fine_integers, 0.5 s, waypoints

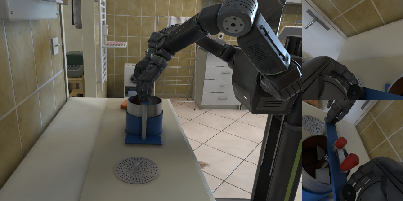R 537 -61 999, 0 0 -100, 67 75 0, 24, tips 14 22 104, 18 60 105, 3 57 105, -11 53 102, -23 54 92. L 536 137 998, 0 0 -100, -67 -74 0, 24, tips 10 -22 104, 18 -59 106, 3 -59 105, -10 -53 102, -23 -54 91. Base. Camera 538 997 1275, -3 -95 -32, -100 1 4
53698,-6077,99947,-11212,-29336,26,2383,1386,2198,10408,1776,5951,10542,338,5731,10520,-1062,5252,10231,-2343,5417,9172,53646,13688,99842,29281,-11256,-19,2397,1014,-2210,10433,1811,-5851,10573,319,-5885,10533,-1050,-5257,10242,-2335,-5390,9139,0,0,0

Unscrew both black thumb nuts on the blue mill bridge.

53624,-6061,99986,-21689,-22714,31,3218,1277,1747,10411,1777,6291,10542,330,6175,10517,-1064,6356,10232,-2346,6519,9174,53599,13707,99831,22715,-21674,-108,3430,1133,-1664,10432,1805,-6292,10581,316,-6353,10535,-1050,-6369,10243,-2336,-6408,9140,-10,-7,-4
